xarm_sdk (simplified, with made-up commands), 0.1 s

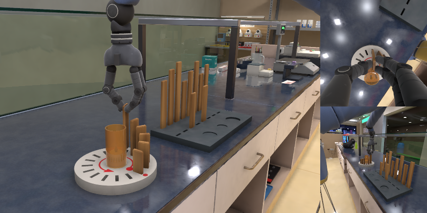R 714 180 183, -4 -1 -100, -96 -27 4, 3, tips 0 -13 176, 15 13 177, -15 13 178. Base. Camera 222 863 423, 46 -84 -28, -87 -49 2
arm.set_servo_cartesian([713.7, 180.5, 183.1, 177.7, 0.3, -74.3])
arm.set_gripper_position(17)
arm.move_thumb(0.0, -12.8, 176.4)
arm.move_index(15.2, 12.8, 177.4)
arm.move_middle(-15.2, 12.7, 177.9)
base.move(0.0, 0.0, 0.0)

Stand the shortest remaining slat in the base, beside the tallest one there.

arm.set_servo_cartesian([714.5, 181.3, 181.1, 177.7, 0.3, -74.3])
arm.set_gripper_position(0)
arm.move_thumb(0.0, -2.0, 172.0)
arm.move_index(15.2, 6.0, 174.7)
arm.move_middle(-15.2, 3.6, 174.4)
base.move(0.0, -0.1, 0.0)
